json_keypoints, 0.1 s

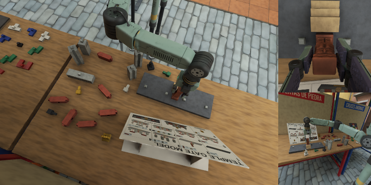R 620 473 98, 0 0 -100, -9 100 0, 37. Base. Camera 959 376 761, -35 -11 -93, -41 91 5
{"arm": {"points": [619.9, 473.4, 218.3, 622.4, 445.0, 98.2, 617.2, 501.9, 98.3]}, "base": [0.0, 0.0, 0.000]}

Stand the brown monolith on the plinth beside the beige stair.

{"arm": {"points": [620.6, 473.6, 217.5, 623.3, 442.1, 97.5, 617.5, 505.3, 97.5]}}
